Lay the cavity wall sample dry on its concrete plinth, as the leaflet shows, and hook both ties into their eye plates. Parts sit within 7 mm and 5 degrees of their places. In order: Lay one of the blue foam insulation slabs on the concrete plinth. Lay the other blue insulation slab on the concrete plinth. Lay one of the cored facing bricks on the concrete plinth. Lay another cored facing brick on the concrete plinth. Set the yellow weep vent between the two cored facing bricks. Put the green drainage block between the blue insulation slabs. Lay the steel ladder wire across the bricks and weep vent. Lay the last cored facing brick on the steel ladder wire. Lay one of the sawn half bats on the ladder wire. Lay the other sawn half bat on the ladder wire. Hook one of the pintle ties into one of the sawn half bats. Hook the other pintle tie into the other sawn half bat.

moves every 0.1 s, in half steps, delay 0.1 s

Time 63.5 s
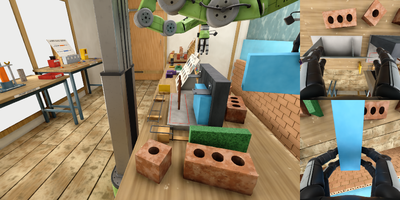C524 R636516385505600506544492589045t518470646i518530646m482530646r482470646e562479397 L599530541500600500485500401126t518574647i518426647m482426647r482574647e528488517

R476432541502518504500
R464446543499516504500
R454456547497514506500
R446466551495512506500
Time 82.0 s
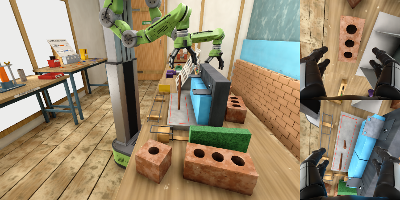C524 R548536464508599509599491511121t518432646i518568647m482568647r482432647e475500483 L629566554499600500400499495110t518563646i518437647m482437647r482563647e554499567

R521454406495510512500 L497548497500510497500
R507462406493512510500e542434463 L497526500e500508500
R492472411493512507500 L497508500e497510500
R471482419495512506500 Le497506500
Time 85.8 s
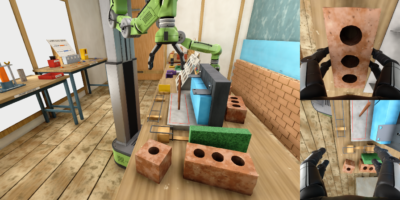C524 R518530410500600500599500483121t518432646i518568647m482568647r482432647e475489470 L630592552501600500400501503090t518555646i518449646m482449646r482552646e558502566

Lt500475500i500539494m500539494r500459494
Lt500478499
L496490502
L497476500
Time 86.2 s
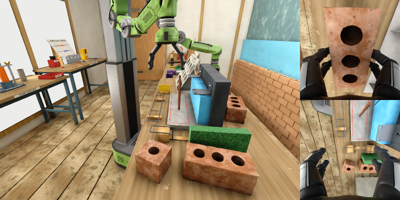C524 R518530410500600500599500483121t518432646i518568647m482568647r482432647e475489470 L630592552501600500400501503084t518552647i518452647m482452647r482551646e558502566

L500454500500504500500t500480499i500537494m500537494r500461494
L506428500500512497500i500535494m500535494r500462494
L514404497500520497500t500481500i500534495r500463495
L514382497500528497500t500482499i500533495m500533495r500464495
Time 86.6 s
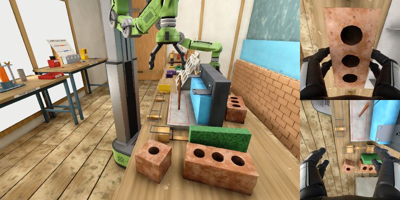C524 R519530410499600500599501483121t518432646i518568647m482568647r482432647e475489471 L630585553500600500400500509084t518552647i518452647m482452647r482551647e555503567

L514382494501534496500i500532495m500532495r500465495
L517390491501538496500
L514404488501540499500
L513408485501540499500
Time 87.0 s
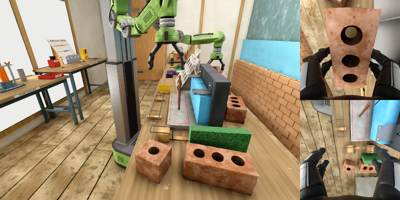C524 R518529410500600500599500483121t518432646i518568647m482568647r482432647e475488471 L632566551502600500406502533084t518552647i518452647m482452647r482552647e554501566

L511410483503540497500
L506412481503540497500
L502414477503540497500
L497418473501540499500
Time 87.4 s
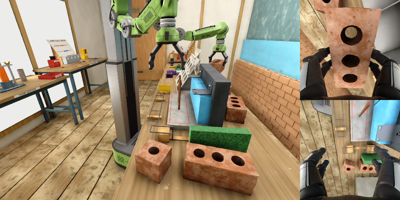C524 R518530410499600500599501483121t518432646i518568647m482568647r482432647e475488471 L634552548503600501420502559084t518552647i518452647m482452647r482552647e556497565

L494420471501540499500
L491424465503538500500
L490426461504538498500
L485428460503540497500
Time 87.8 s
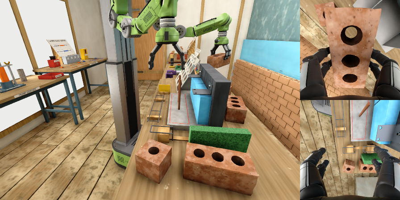C524 R518530410500600500599500483121t518432646i518568647m482568647r482432647e475488471 L634539542504600502440501580084t518552647i518452647m482452647r482552647e557493562

L481430456501540499500
L477432452501538499500
L474434452503538497500
L471434449503540497500
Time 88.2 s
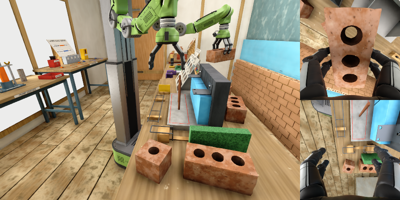C524 R518530410499600500599501483121t518432646i518568647m482568647r482432647e475488471 L630528532506600502465500594084t518552647i518452647m482452647r482552647e557489558

L468438446504540498500
L463440445504538498500
L459442444503538497500
L455444443503540497500
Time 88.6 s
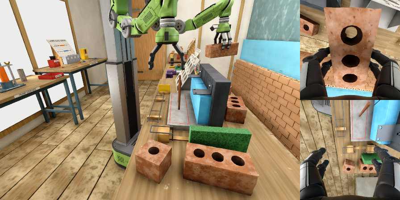C524 R518530410499600500599501483121t518432646i518568647m482568647r482432647e475488471 L624519521508600503494498600084t518552647i518452647m482452647r482552647e555485553

L451446444503540497500
L447448446503538497500
L441454446503538497500
L437458445503540497500
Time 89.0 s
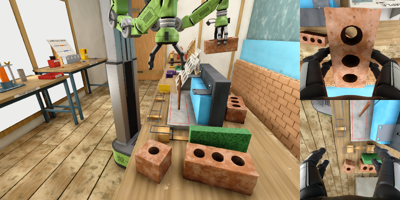C524 R518530410500600500599501483121t518432646i518568647m482568647r482432647e475488471 L615511509511599502523496597084t518552647i518452647m482452647r482552647e550481548

L434462451504540496500
L430468452503538497500
L427476455504538498500
L423482457504538498500
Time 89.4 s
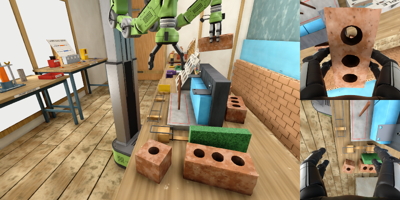C524 R518530410500600500599500483121t518432646i518568647m482568647r482432647e475488471 L600506497514599501553492585084t518552647i518452647m482452647r482552647e540479544

L420488463503540500500
L418496468504540501500
L417502473506538503500
L417508476504538504500
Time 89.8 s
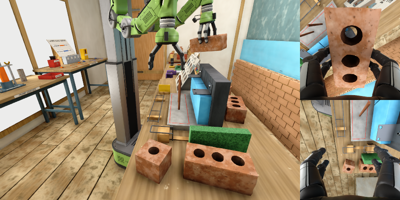C524 R518530410500600500599500483121t518432646i518568647m482568647r482432647e475488471 L586508490514599500572490568084t518552647i518452647m482452647r482552647e534479544

L417514478503538506500
L416518480505538507500
L414524481503538508500
L414528484503538508500
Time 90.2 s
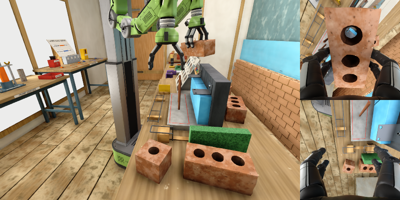C524 R518530410500600500599500483121t518432646i518568647m482568647r482432647e475488471 L568514484510600500589491545084t518552647i518452647m482452647r482551647e526482545

L416536488502538510500
L417538490500538508500t500483500m500531496r500466496
L425542491500534508500
L436542493500528508500
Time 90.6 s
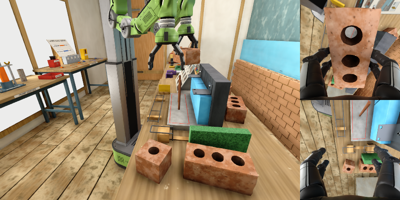C524 R518530410500600500599500483121t518432646i518568647m482568647r482432647e475489471 L549526481503600500599497516084t518552647i518452647m482452647r482551647e519491548

L456534498500520506500
L473526500500512503500t500482499m500533495r500464495
L487514502499506501500
Lt500481499i500533494e495464514
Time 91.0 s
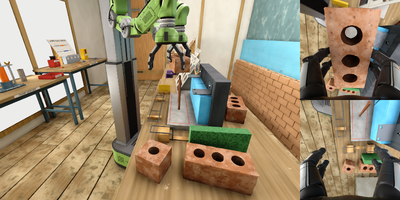C524 R518530409500600500599500483121t518432646i518568647m482568647r482432647e475489470 L542535480500600500600500505084t518552647i518452647m482452647r482552647e517496549

hold
L497484503
hold
hold
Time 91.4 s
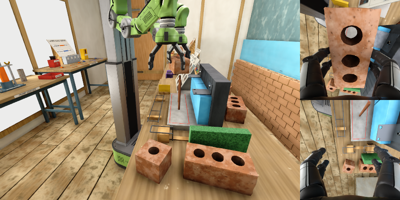C524 R518530410500600500599500483121t518432646i518568647m482568647r482432647e475489470 L542535480499600500600501505084t518552647i518452647m482452647r482552647e517497549

hold
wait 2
L500486506
L499486507
hold
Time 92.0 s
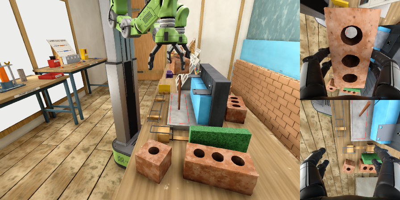C524 R518530409500600500599500483121t518432646i518568647m482568647r482432647e475489470 L542535480499600500600501505084t518552647i518452647m482452647r482552647e517497549

hold
hold
L499496501504500501500
L499510501509500502500
L497528503e501506496
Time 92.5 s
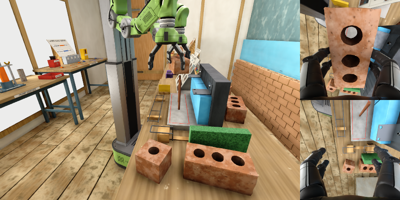C524 R518530410500600500599500483121t518432646i518568647m482568647r482432647e475489470 L542535480499600501600501505084t518552647i518452647m482452647r482552647e517497549

L499538501
L499552504
L499558504
L497564506
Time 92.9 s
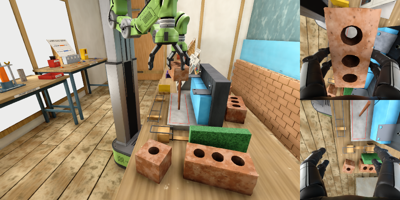C524 R518530409500600500599500483121t518432646i518568647m482568647r482432647e475489470 L542546480498600504600502505084t518552647i518452647m482452647r482552647e518501548

L499566504
L497564503
L499564504
L499556504
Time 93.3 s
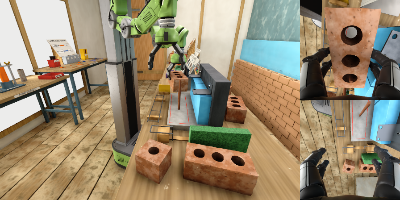C524 R518530410500600500599500483121t518432646i518568647m482568647r482432647e475489470 L542565480498600504600502505084t518552647i518452647m482452647r482552647e517509550

L499546504
L500526503499504499500
L503512503499508499500
L506506503499514499500
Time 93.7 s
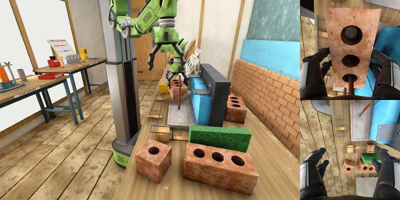C524 R518530409500600500599500483121t518432646i518568647m482568647r482432647e475489470 L542576481498600504600502504084t518552647i518452647m482452647r482552647e517511551

L506506503497518500500
L506506503499520499500
L507500501499518499500
L506498503500514500500
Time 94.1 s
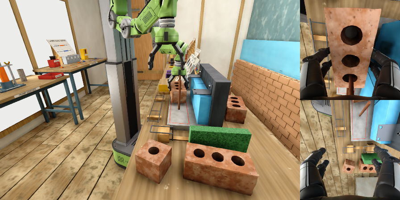C524 R518530410500600500599500483121t518432646i518568647m482568647r482432647e475489470 L544580481498600504600502492084t518552647i518452647m482452647r482552647e517512551

L504494504500510500500
hold
L499486501499502499500
hold
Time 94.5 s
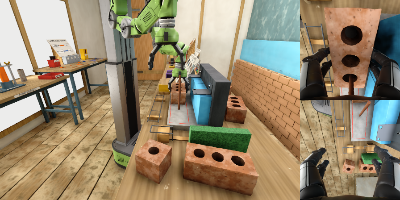C524 R518530409500600500599500483121t518432646i518568647m482568647r482432647e475489470 L545583481498600504599502484084t518552647i518452647m482452647r482552647e518512550

hold
hold
L497488500499498499500
L497492500494498497500
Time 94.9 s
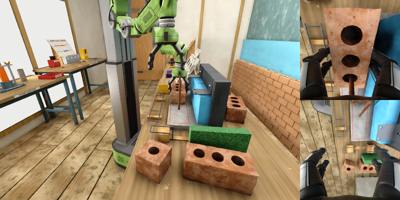C524 R518530410500600500599500483121t518432646i518568647m482568647r482432647e475489470 L545583481499600504599502484084t518552647i518452647m482452647r482552647e518512550

L497492500
L497490500
L497488500499500499500
hold
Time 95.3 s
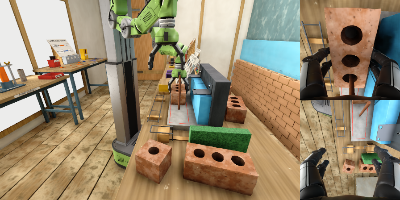C524 R518530410500600500599500483121t518432646i518568647m482568647r482432647e475489470 L545584480499600502599501484084t518552647i518452647m482452647r482552647e517513551

L497486503
hold
L497498503t500487500i500525497m500525497r500473497
Lt500495500i500509500m500509500r500491500
Lt500501500i500499500m500499500r500501500
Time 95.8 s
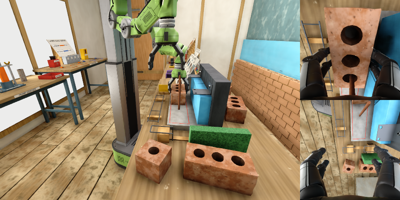C524 R518530410500600500599500483121t518432646i518568647m482568647r482432647e475489470 L545584480500600501599500484085t518552647i518452647m482452647r482552647e517513551

Lt500501500r500501500
Lt500501500i500498500m500498500r500501500
Lt500502500i500498500m500498500r500502500
Lt500505500i500494500m500494500r500505500
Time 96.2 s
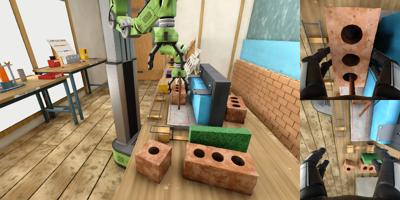C524 R518530410500600500599500483121t518432646i518568647m482568647r482432647e475489470 L544583480500600501599500484089t518554647i518450647m482450647r482554647e517513551

Lt500508500i500490500m500490500r500509500
Lt500506500r500507500
Lt500502499r500502500
hold
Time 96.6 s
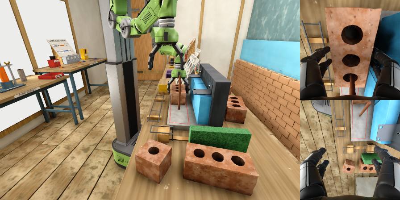C524 R518530410500600500599500483121t518432646i518568647m482568647r482432647e475489470 L544584480500600501599500484106t518562647i518440647m482440647r482562647e517513551

L500500503r500499500
L500498503
L497490503498500496500
L492482503498500490500
L487476505497498486500
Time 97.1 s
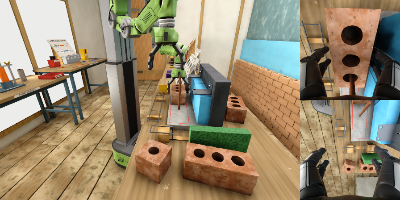C524 R518530410500600500599500483121t518432646i518568647m482568647r482432647e475489470 L544583480501600501599499484106t518561646i518440647m482440647r482561647e517513552

L489470503496500483500
L490472505498500482500
L493474505498500485500
L490478508498500490500
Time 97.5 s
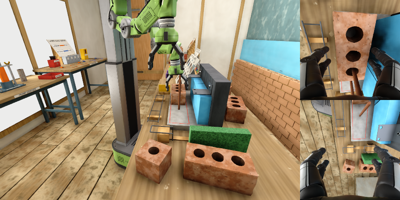C524 R518530410500600500599500483121t518432646i518568647m482568647r482432647e475489470 L543578480513599499598487485106t518561646i518439647m482439647r482561647e513513555

L485480511
L477478517
L474476520
L481484515
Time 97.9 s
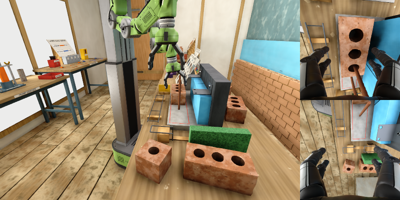C524 R518530410500600500599500483121t518432646i518568647m482568647r482432647e475489470 L540573482517599498597483485106t518561646i518439647m482439647r482561647e512513559

hold
L499498501
hold
hold
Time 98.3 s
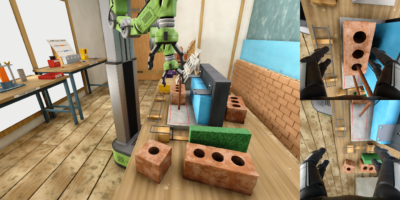C524 R518530410500600500599500483121t518432646i518568647m482568647r482432647e475489470 L537571484517599498597483485106t518561646i518439647m482439647r482561647e511513561

hold
hold
L496482504
L495464506
